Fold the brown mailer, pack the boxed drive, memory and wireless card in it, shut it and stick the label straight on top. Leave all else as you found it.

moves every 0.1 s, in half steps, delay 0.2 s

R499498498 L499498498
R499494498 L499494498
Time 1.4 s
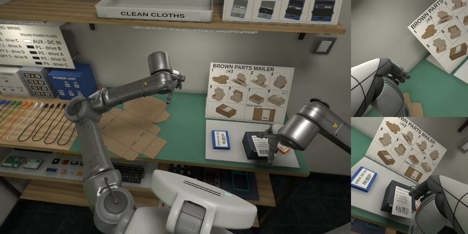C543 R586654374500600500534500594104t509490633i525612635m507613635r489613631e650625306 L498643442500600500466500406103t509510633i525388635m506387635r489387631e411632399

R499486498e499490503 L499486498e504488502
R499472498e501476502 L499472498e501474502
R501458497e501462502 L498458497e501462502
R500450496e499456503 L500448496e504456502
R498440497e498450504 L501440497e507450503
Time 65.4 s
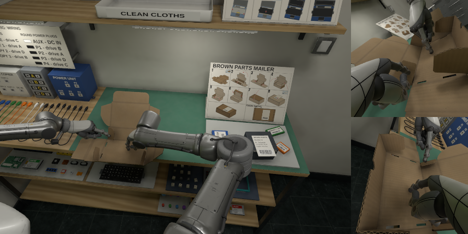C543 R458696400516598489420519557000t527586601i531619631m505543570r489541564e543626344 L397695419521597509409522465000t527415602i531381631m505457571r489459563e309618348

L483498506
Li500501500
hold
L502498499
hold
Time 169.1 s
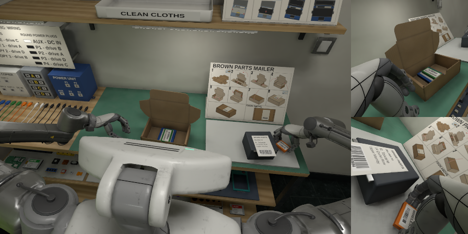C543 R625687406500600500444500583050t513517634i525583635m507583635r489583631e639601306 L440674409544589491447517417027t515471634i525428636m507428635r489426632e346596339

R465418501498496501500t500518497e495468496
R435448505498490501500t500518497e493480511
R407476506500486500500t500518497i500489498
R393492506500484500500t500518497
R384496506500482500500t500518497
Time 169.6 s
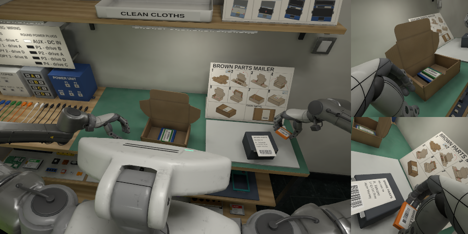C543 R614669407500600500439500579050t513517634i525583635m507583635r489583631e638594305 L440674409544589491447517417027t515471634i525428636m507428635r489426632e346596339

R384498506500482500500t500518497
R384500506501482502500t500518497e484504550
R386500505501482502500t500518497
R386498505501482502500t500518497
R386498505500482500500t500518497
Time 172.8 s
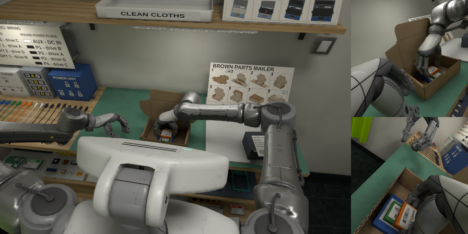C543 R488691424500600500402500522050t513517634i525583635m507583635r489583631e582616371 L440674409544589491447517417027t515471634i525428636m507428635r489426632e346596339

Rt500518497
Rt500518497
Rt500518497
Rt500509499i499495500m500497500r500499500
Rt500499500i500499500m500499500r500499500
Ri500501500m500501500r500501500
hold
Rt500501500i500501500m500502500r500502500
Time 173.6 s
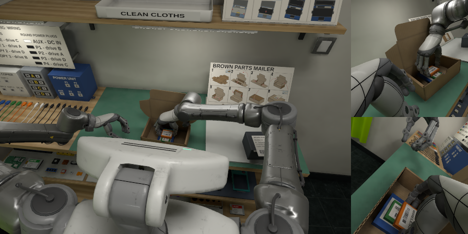C543 R488691424500600500402500522052t513515634i525583636m507583635r489583632e582616371 L440674409544589491447517417027t515471634i525428636m507428635r489426632e346596339

Rt500499500i500501500r500502500
Rt499496500i500505500m500505500r500505500
Rt499495500i500507500m500505500r500506500
Rt500497500i500505500r500505500
Rm500502500
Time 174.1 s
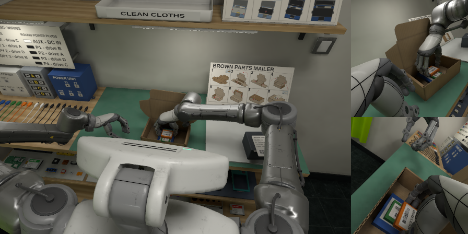C543 R488691424500600500402500522059t512513634i525587636m507587635r489587632e582616371 L440674409544589491447517417027t515471634i525428636m507428635r489426632e346596339

hold
hold
Lt500498501i500495501m500499500
Lt502485500i501479501m500487503r499495501
Lt508457492i503449492m500452502r498471502
Ri499500500 Lt513436475i504429473m499432492r495441492
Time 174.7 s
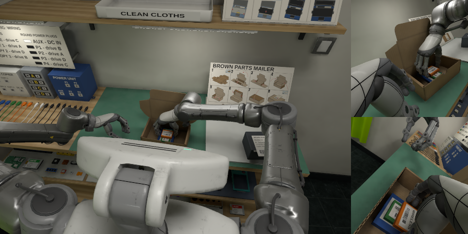C543 R488691424500600500402500522064t512511634i525591636m507590635r489591631e582616371 L440674409544589491447517417029t515468635i525421637m507425636r489425632e346596339

Lt513439466i502444472m498426473r493430476
Lt508464475i501473481r494452477
Lt503487489i500492492r497479485
Lt500499499i500499499m500496497
Lt499502501i501506506m500527518r501510508
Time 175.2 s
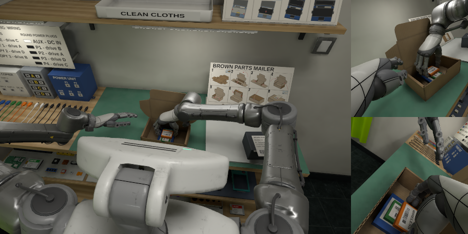C543 R488691424500600500402500522064t512511634i524591635m507590635r489591631e582616371 L440674409544589491447517417038t530398604i529350610m505338613r481349611e346596339

Lt499506500i502517515m500587518r503555521
Lt498513499i503524517m501615475r507601495
Lt498512498i502524515m501585437r507595450
Lt499509498i500516508r500554437
Lt499506499i500509504r500512456
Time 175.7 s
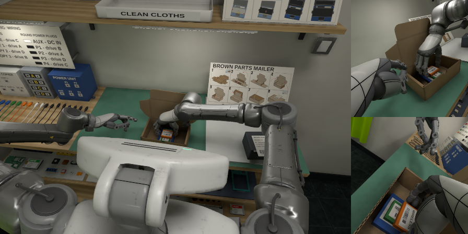C543 R488691424500600500402500522064t512511634i524591635m507590635r489591631e582616371 L440674409544589491447517417000t528408603i531373627m505454597r489448609e346596339

Lt500503498m500500493r502499485
Lr501499494
R502480496 Lt500501500
R502446496 Lt500501502m500500498
R510424496
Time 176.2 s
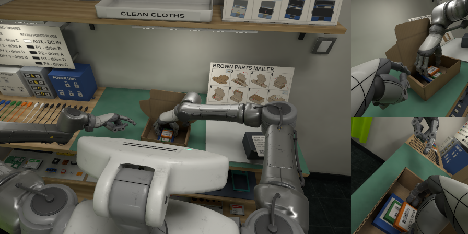C543 R488690424500600500402500522064t512511634i524591635m507590635r489591631e582615371 L440674409544589491447517417000t528414600i531382631m505457571r490459564e346596339

R522424491501502502500e521458492
R549446484500506504500e547466478 Lt500501501
R575466477501508509500e576480460
R597486470502510511500
R604492466502512511500
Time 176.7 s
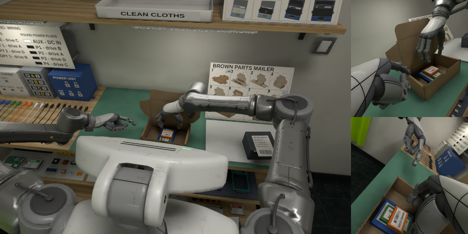C543 R497674421497600501403497525064t512511634i524591635m507590635r489591631e593606366 L440674409544589491447517417000t527414602i531382631m505456571r490459564e346596339

R604492466502512511500
R604494466502510511500e585498428
R603492469502510511500
R605492468502512511500
R584496471501508509500
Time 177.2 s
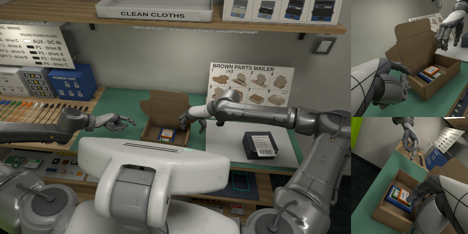C543 R523672413488599505407486535064t512511634i524591635m507590635r489591631e617605347 L440673409544589491447517417000t527415602i531382631m505457571r490459564e346596339

R543498485500504504500
R510500496
R497500499
hold
hold
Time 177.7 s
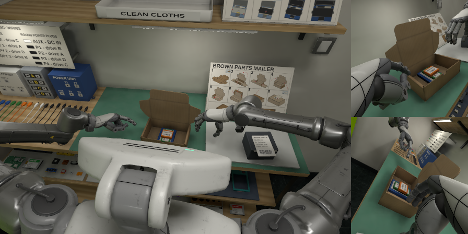C543 R533672410484598507409482538064t512511634i524591635m507590635r489591631e625606338 L440674409544589491447517417000t527415602i531382631m505457571r490459564e346596339

hold
hold
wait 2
Rt501504501i501504500m500501500
Rt503521502i502521497m500513502r500505500
Rt509550496i503542487m499539498r499516500
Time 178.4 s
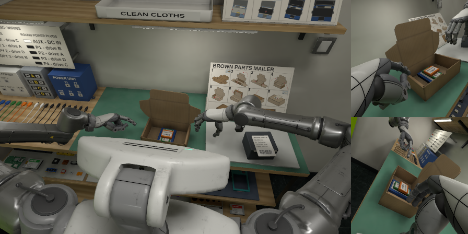C543 R533672410484598507409483538064t512511634i525591636m507591635r489591631e625605338 L440674409544589491447517417000t527415602i531382631m505457571r490459564e346596339

Rt514573481i503549479m499554490r496539493
Rt515574465i502539476m498552480r493556477
Rt511548469i501523482m499532482r494545476
Rt505522482i501510490
Ri500502497m500502498
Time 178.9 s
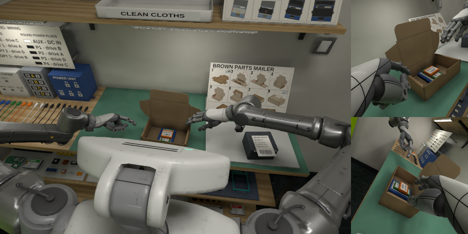C543 R533672410484598507409483538039t529598608i528650610m505655620r483648613e625605338 L440674409544589491447517417000t527415602i531382631m505457571r490459564e346596339

Rt499497502i501494506m499478513r500490508
Rt499492501i502483514m500418514r502446524
Rt498487500i503478515m501389473r506398500
Rt498486498i502477513m501415437r507401449
Rt498490501i501487506r506442437
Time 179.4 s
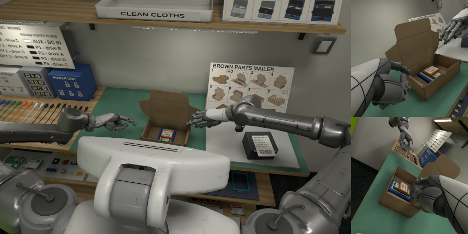C543 R533672410484599507409483538000t529597603i530633625m505578630r484597631e625605338 L440674409544589491447517417000t527415602i531382631m505457571r490459564e346596339

Rt499495500i500490503
Rt500498499i500500499
Ri501503498r500501494
R522504505501500502500t500499500i501505497m500500498r500502495 L509496499501506506500
R562512520503504505500t500500499i501504497 L520492502502514518500
